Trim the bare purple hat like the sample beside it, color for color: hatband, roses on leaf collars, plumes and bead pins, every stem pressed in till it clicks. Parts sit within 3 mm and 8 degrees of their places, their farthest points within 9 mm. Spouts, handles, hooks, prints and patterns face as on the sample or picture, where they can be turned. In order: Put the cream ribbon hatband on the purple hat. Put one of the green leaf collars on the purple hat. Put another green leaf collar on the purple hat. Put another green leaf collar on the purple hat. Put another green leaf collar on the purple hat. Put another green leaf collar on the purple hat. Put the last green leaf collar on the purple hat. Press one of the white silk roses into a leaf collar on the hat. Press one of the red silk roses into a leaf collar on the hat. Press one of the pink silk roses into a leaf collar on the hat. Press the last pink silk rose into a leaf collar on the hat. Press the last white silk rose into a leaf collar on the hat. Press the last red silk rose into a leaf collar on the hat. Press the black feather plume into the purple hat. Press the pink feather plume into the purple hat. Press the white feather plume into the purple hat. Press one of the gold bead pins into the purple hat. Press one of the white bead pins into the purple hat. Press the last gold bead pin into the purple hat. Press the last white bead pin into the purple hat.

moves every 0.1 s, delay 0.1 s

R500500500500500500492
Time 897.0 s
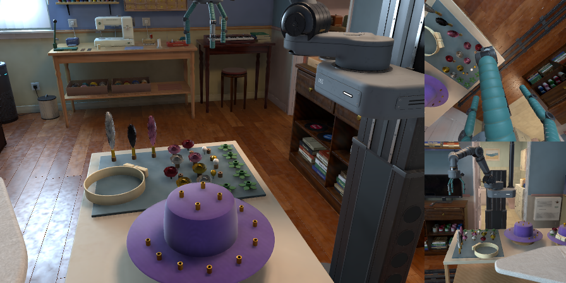C525 R496556557500600499478501597128e538467519

R500500496
R500500489
R500500478499501500500
R500500468498502500500
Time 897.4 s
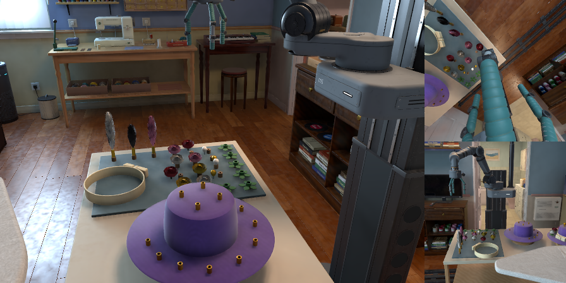C525 R496556554500600499478501598120e538466517

R501500458497502501500
R500500448497502501500
R501500441497503500500
R501500439497503500500
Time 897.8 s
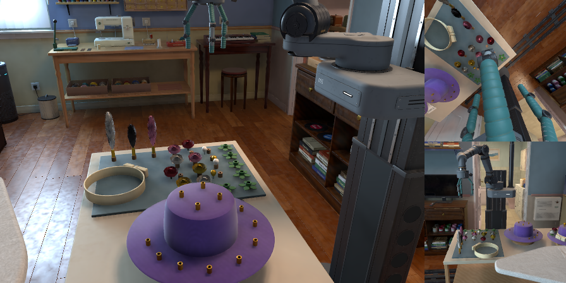C525 R496556534499600495481504598120e542463506

R500500439496502500500
R500500440496502500500
R500500440496503501500
R501500439496503501500
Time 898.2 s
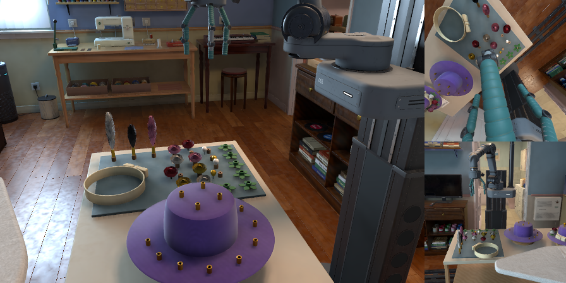C525 R497556507498600491486508599120e547460491

R501500438496502500500
R500500439495502500500
R500500440495503500500
R501499439496503500500
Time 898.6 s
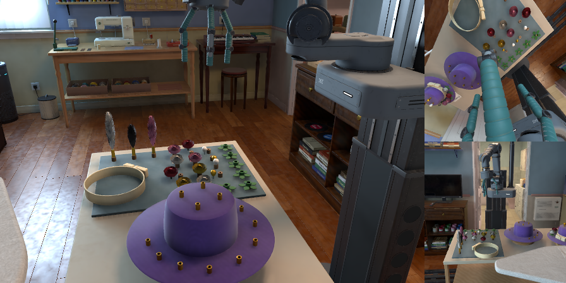C525 R497556480497599486490514599120e552459479

R501499439496502501500
R501500439496502501500
R500500439496502500500
R500499439496503500500
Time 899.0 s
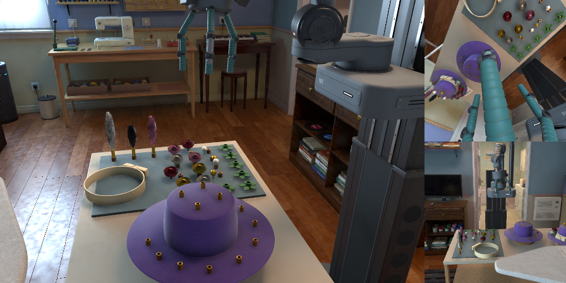C525 R498556453496598481494518598120e555459469

R500499440496503501500
R500499439495502501500
R500499439495502501500
R500500439496503501500
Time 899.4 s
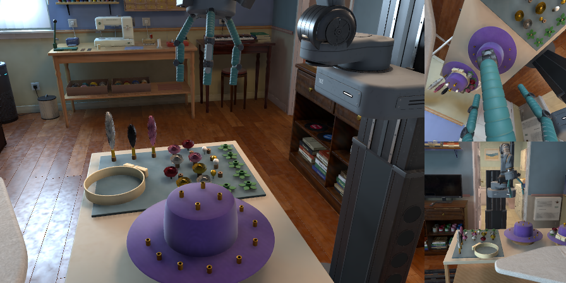C525 R498555426495597476498524597120e555459459

R500500440496503501500
R500499439495502501500
R500498440495502501500
R499499441496502500500
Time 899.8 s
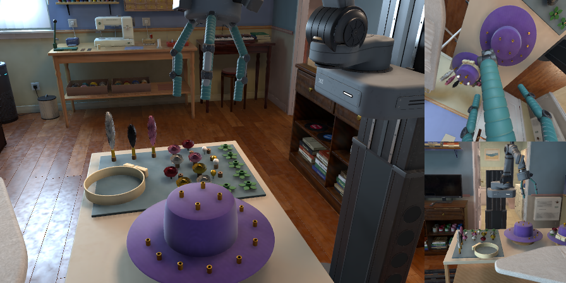C525 R499555400494596472502528596120e553461447

R499499446496502500500
R499499455496502501500
R499499468
R499499478498501501500
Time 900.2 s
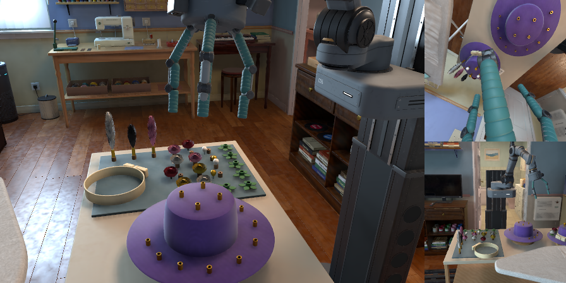C525 R499555378493595468505532595120e550465435

R499499488
R499500496
R499500500
hold
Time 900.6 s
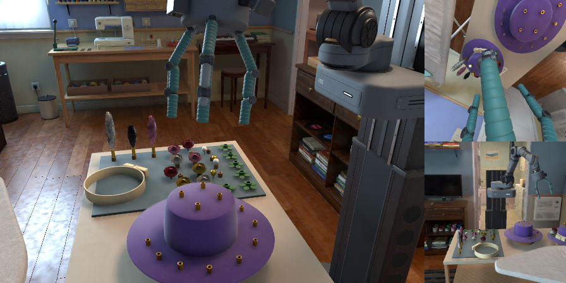C525 R499555373492594467506533594120e549466432

hold
hold
R497502505
R495505511501499500500
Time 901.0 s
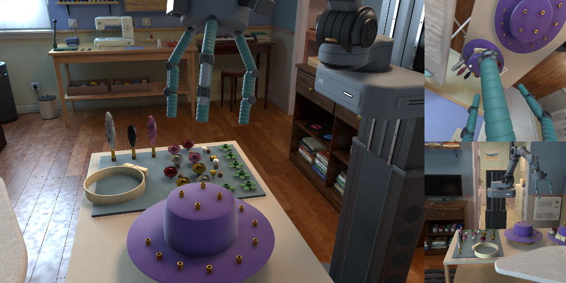C525 R499555373492594467505534594120e549466432

R491511521502497500500
R487517530502496501500
R482522540503495501500
R480525547504493501500
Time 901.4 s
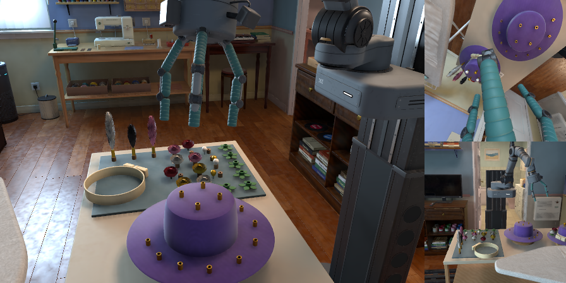C525 R494561384493595469501531595120e546466435

R479527549504493501500
R479528550504494501500
R479528550505494501500e476509514
R479527549505493501500
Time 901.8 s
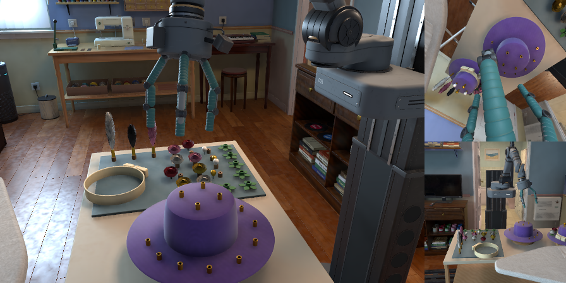C525 R485573406494596474490525596120e536468443

R479527549505493501500
R479528550505494500500
R479528551504494500500
R478527550504493501500
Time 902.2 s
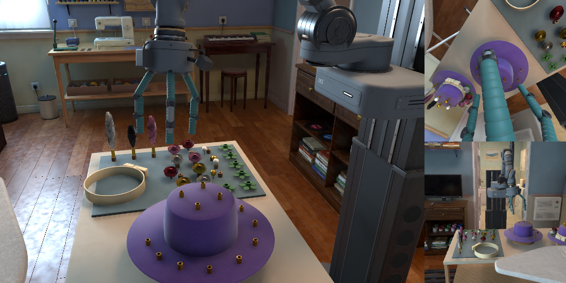C525 R476585428496598480480519596120e524473451

R478527550505493501500
R479527549505494501500
R479527550504494501500
R479527550504493500500
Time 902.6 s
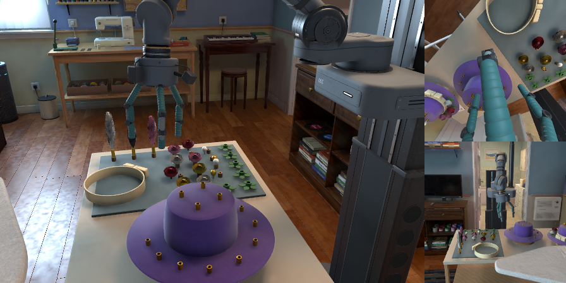C525 R466598449498599485470513594120e511481462

R479527550505493500500
R478527550505494501500
R478527549504494501500
R479527549504493500500
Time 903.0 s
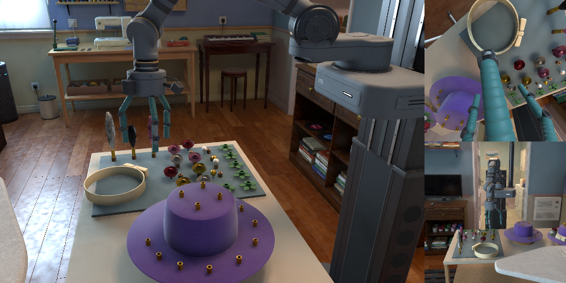C525 R457610472499600491460508591120e501493474

R479527549504493500500
R479526547504494501500
R482523541504495501500
R485520533503495501500
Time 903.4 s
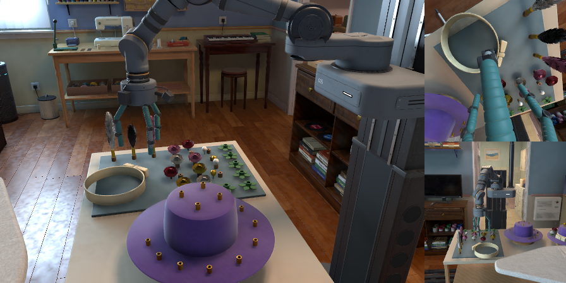C525 R448622493501600496451504587120e493508487

R488518526502496500500
R490518522502497500500
R494516513
R498513503
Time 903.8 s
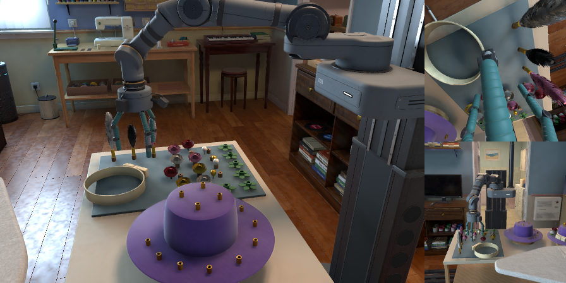C525 R443630504502600499446502584120e490521495

R499507499
hold
hold
hold
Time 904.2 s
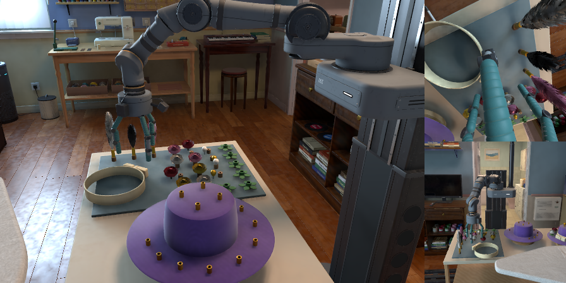C525 R443633504501600500446501584120e490524495

R500506500
R500513501
R500522501500501501500
R499526502
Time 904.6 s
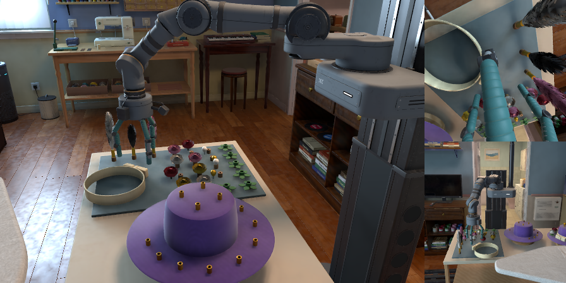C525 R443637504501600500446501584120e489527496

R499523501
R499516501
R500509500
R500504499
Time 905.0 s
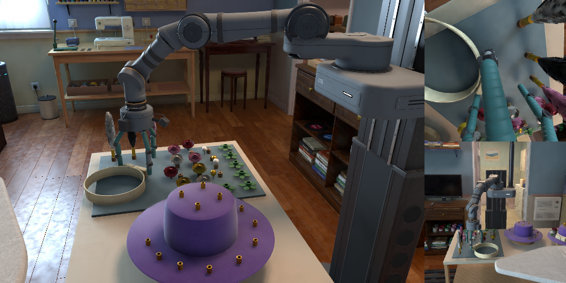C525 R443645505501600499447501584120e489536496

R499501499
hold
hold
R500500500500500500478
hold
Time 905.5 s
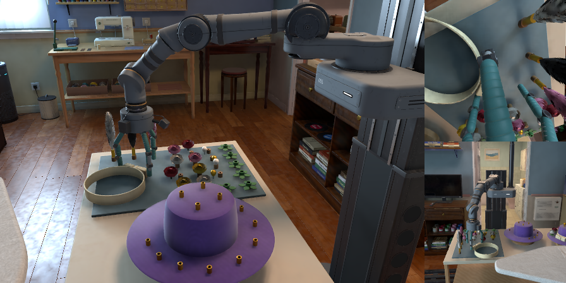C525 R443646504500600500446500584120e490537496

hold
hold
hold
hold
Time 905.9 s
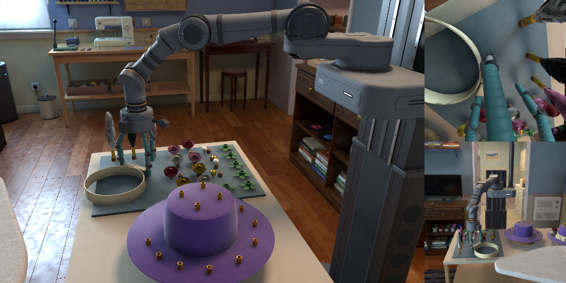C525 R443646504500600499446501584105e490537496

hold
hold
R500495500500500500490
R501487500
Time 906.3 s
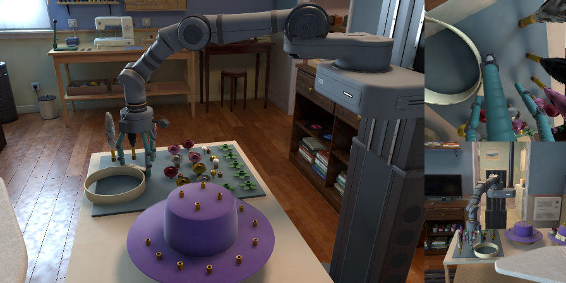C525 R443646504500600500446501584105e490537496

R501476499500499500500
R502466497
R505455492500497499500
R509449486500494499500
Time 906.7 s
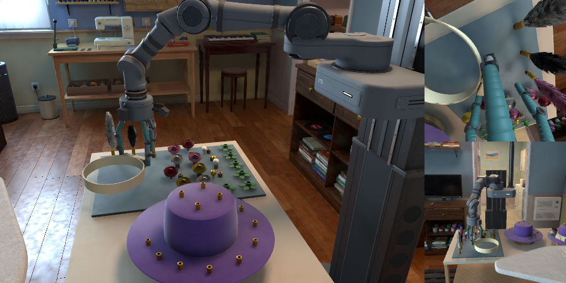C525 R443634503499600500445500584104e489526495

R513449477500490499500
R518454469500487499500
R522463460500484499500
R524472455500481498500
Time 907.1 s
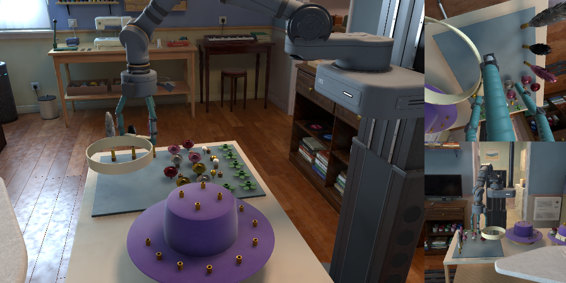C525 R449613493499600500432499573104e494503488

R526480451500479498500
R527486449500479499500
R528488448500478499500
R528488448500478499500
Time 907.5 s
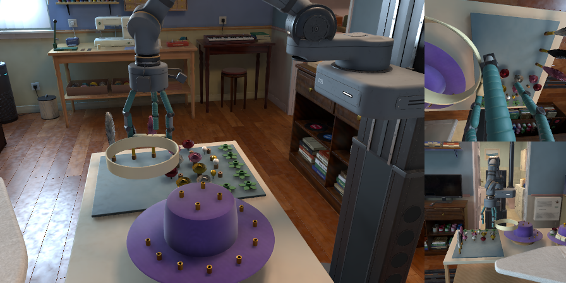C525 R461604471499600500413500549104e502489475

R527489448500479499500
R526491450500479499500
R524492456500481499500e516491469
R520494463499484499500
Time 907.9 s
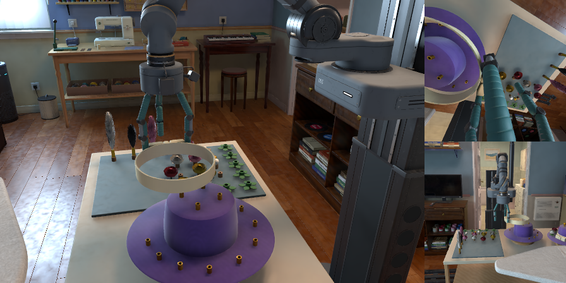C525 R472599449500600501402500518104e510482460

R516498470500488499500
R512501476500490499500
R507507486499494500500
R503510495499498500500
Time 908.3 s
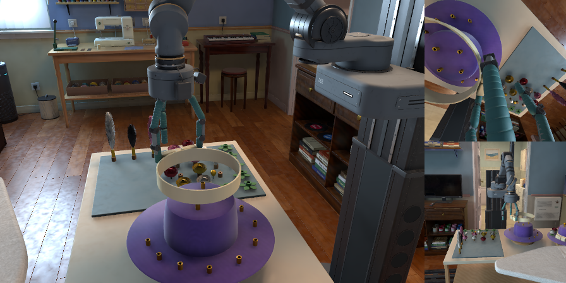C525 R479599437501600500400501500104e515480450

R500507500
hold
hold
hold
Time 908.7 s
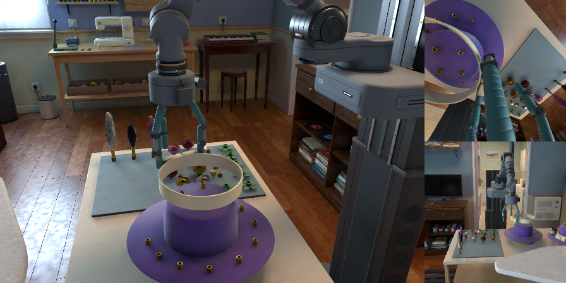C525 R479601437501600500400501499104e514481449

R502505501501502500500
R503512502501503499500
R502522501
R500531500500501500500
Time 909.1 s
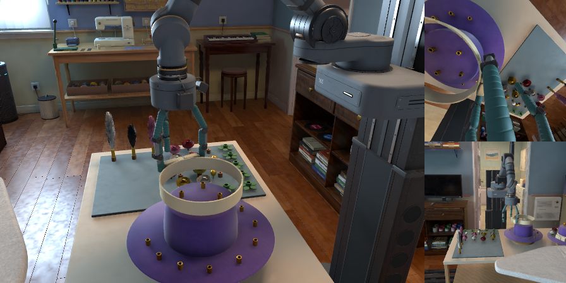C525 R480605437501600501400501502104e513483449

R499537500
R500537499
R500533500
R500528500
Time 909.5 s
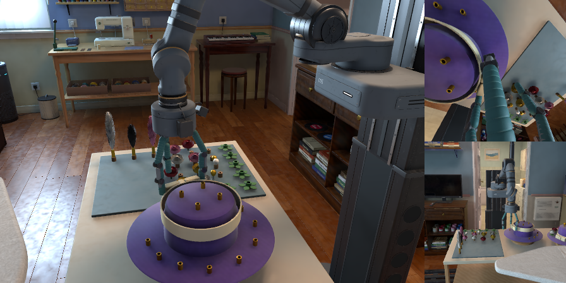C525 R480621437502600501400502503104e506493446

R500522500
R500517500
R500513500
R500510500
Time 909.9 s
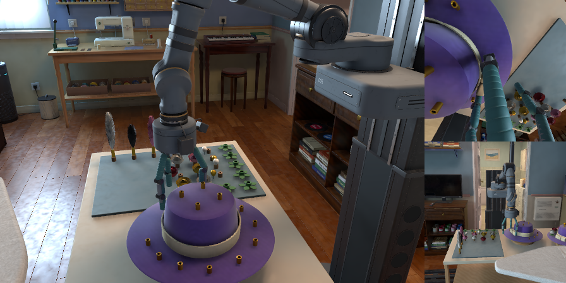C525 R480630437502600501400502503104e502501444

R500505500
hold
hold
hold
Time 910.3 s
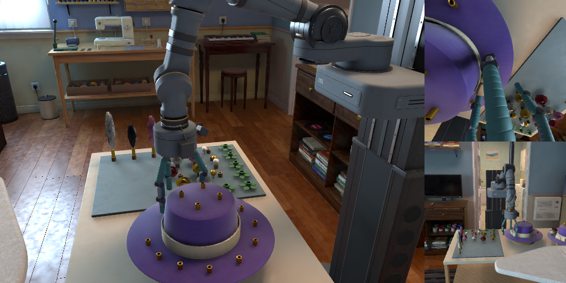C525 R480632437501600500400501503104e501503444

hold
R500500500501500500516
hold
hold
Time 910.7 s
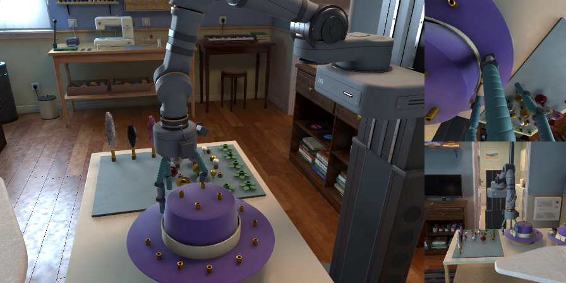C525 R480632437501600501400501503107e501503444

hold
hold
hold
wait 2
R500495500
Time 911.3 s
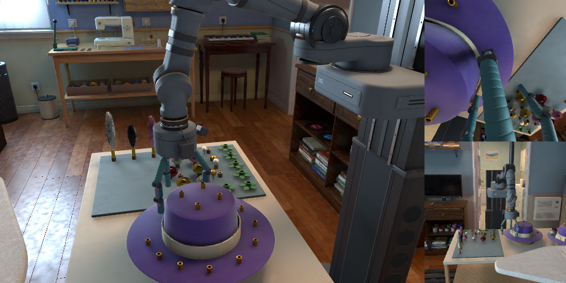C525 R480632437501600501400501503120e501503444

R500488500
R503479503
R506472507500502500500
R517473519500506500500
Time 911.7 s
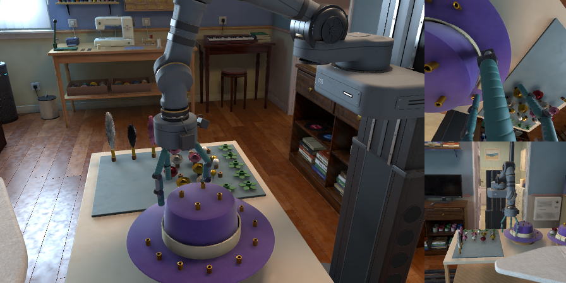C525 R481625438501600501400501503120e503499445

R527481532500509500460
R533495540500511500460
R533507541500512499460
R526511532500510499460e499504519
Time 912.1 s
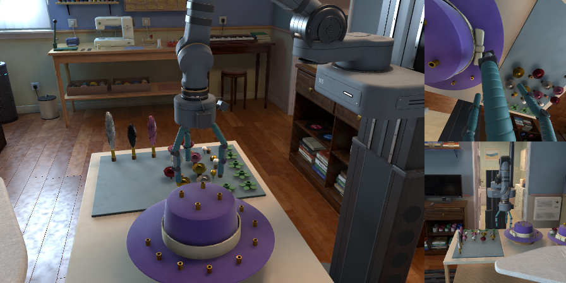C525 R493619452500600501401500517112e507488453

R518509522500507499460e506506513
R517507516501505499460
R515506517501505499460
R515507520501505500460
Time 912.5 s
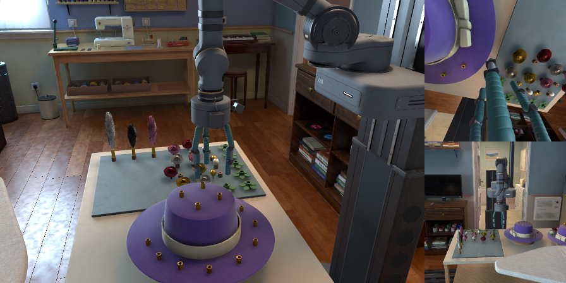C525 R502623462501600500404501527077e508490461

R517510524501506500460
R521512525501507500466
R518513522500507500500
R513514516500505500500
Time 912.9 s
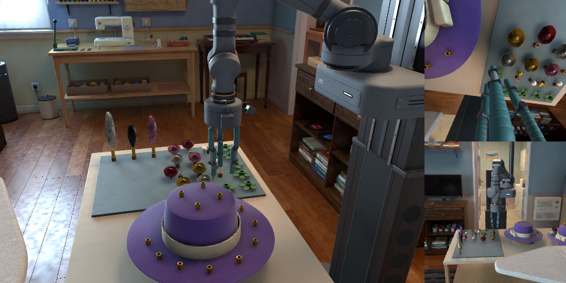C525 R510628472500600499407501536040e516495468

R505513508
R500510502
hold
hold
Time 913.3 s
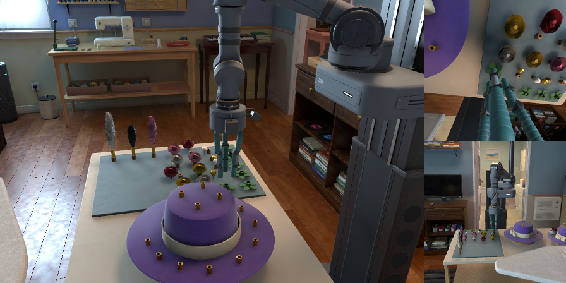C525 R512633475500600499408501539029e519500472

hold
hold
R500504500
R501509500
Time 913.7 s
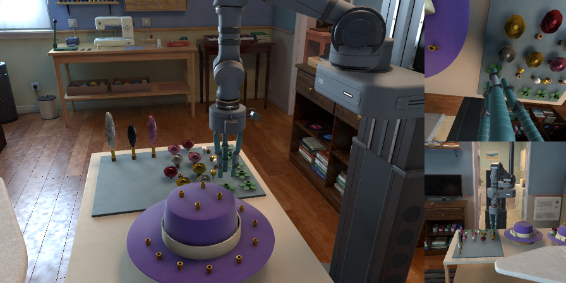C525 R512633475500600500408501539029e519500472

R501516500501500499500
R501520500
R500517499
R500511500
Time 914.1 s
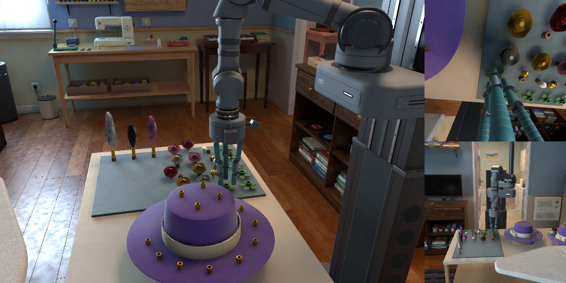C525 R513641475502600500408501539029e520507471

R499506501
R500503500
hold
hold
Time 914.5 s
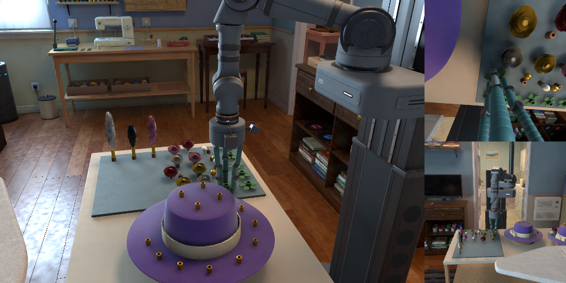C525 R512643475501600500408501539029e520510471

R500500500
R500500500500501500482
hold
hold
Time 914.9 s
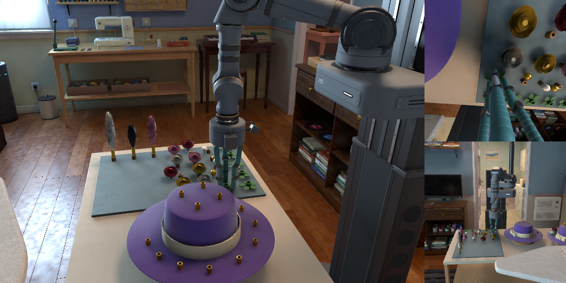C525 R512643475501600500408501540026e520511471

hold
hold
hold
hold
R500500500500500500490
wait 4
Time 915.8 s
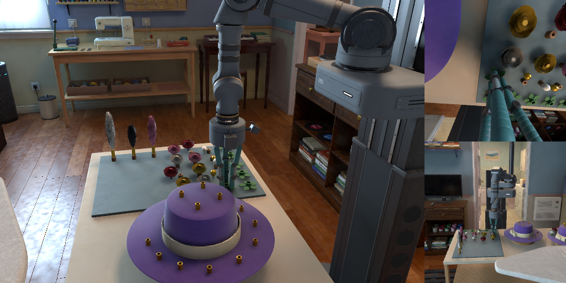C525 R512643475501600500408501540018e520510471

hold
hold
hold
R500494500
R500488498500501500500
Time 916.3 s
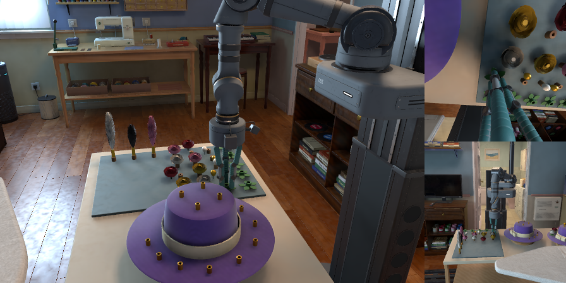C525 R512643475501600500408501540018e520510471

R498481487500508500500
R496477473500518500500
R493474458500527500500
R492474450499533500500
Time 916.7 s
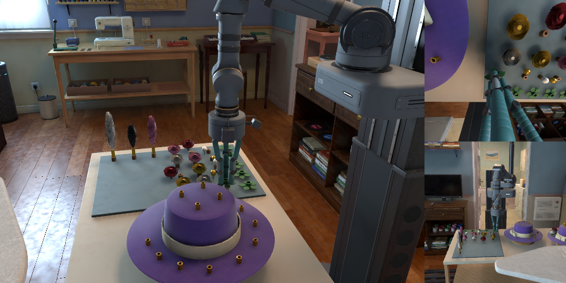C525 R511635469501600501415501552018e520503465

R493476449499534500500
R494479453499532501500
R495485460499527501500
R495492468499521500500
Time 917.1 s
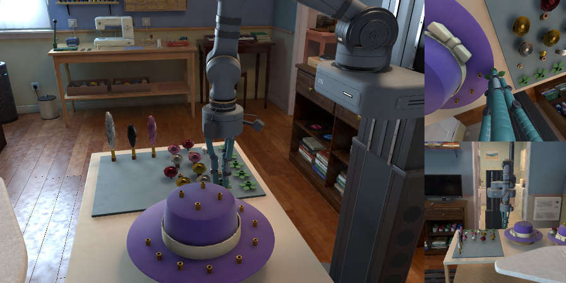C525 R508624448501600501450500587018e523493447

R497502482499512500500
R498509495
R499508501
hold
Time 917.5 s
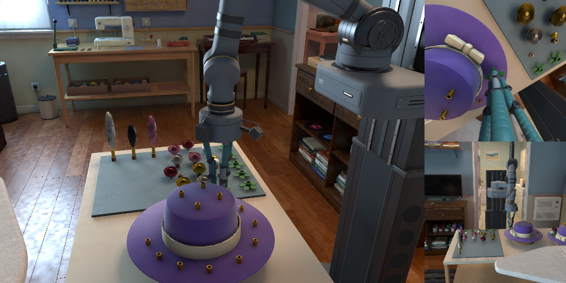C525 R507624439501600500469500595018e524493440

hold
hold
R501504500
R501508500500499500500
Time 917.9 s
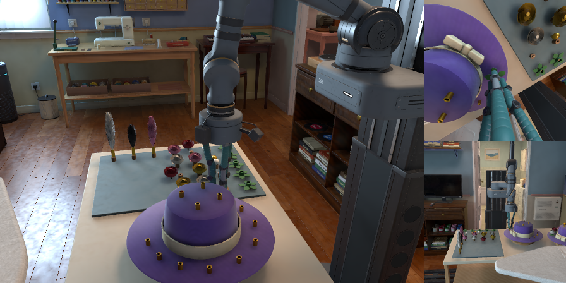C525 R507625439501600500469500595018e523494440

R500509500
R499509500
R500509500
R500509500
